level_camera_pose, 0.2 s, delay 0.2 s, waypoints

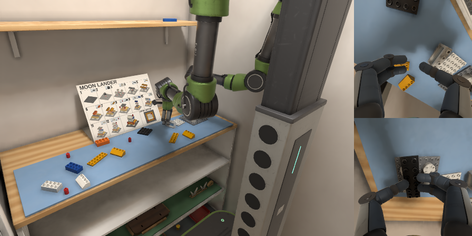R 147 541 1240, 1 100 0, -70 0 -71, 14, tips 0 -16 130, 12 15 131, -12 15 131. L -34 558 1080, 0 100 0, 20 0 98, 22, tips 0 20 130, 12 -19 130, -12 -19 130. Base. Camera 626, 1 44 90, 100 -3 0
R537635560501600500430500429014t500500500i500500500m500500500 L491639520500600500520500598022t500500500i500500500m500500500 B500500500

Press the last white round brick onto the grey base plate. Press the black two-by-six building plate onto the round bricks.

R529643563501600500426501433000t500506497i500494497m500496498 L463639495499600499469500595022
